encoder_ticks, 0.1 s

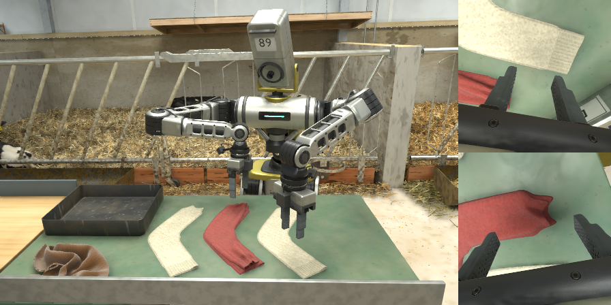R joints 92 35 -98 138 -99 86 22, 279 -96 894, 8 -1 -100, -98 15 -9, 98. L joints 109 15 -126 67 -60 71 -2, 552 121 922, 0 0 -100, 68 74 0, 47. Torso joints 374. Base. Camera 1376 198 1406, -91 -27 -31, -28 96 -3
3095,2449,930,3616,925,3024,2298,98,3292,2224,616,2808,1370,2860,2021,47,374,0,0,2048

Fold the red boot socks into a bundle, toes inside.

3074,2450,910,3613,889,3014,2292,87,3291,2224,616,2807,1370,2860,2020,47,374,0,0,2048
